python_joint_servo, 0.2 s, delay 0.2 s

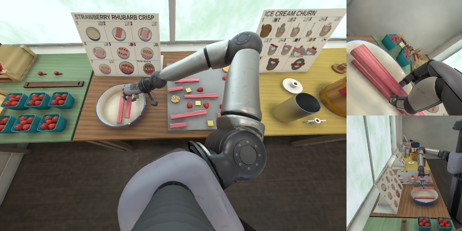R joints 106 43 52 114 -34 0 -55, 465 39 85, 16 37 -91, 36 84 41, 11, tips 13 22 104, 13 53 105, 5 38 53, -8 35 47. Torso joints 712. Base. Head -26 67. Camera 104 -27 581, 35 -17 -92, -44 -90 0
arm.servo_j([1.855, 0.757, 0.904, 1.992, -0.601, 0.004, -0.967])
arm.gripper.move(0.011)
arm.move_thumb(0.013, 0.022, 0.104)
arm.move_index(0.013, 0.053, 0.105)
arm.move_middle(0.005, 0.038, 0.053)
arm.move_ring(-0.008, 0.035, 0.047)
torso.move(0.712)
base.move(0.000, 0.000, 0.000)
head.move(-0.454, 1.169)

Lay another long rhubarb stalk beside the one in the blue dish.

arm.servo_j([1.795, 0.647, 0.963, 1.912, -0.590, 0.052, -0.952])
arm.gripper.move(0.000)
arm.move_thumb(0.014, 0.034, 0.101)
arm.move_index(0.015, 0.042, 0.102)
arm.move_middle(0.005, 0.037, 0.053)
arm.move_ring(-0.008, 0.035, 0.048)
head.move(-0.454, 1.167)
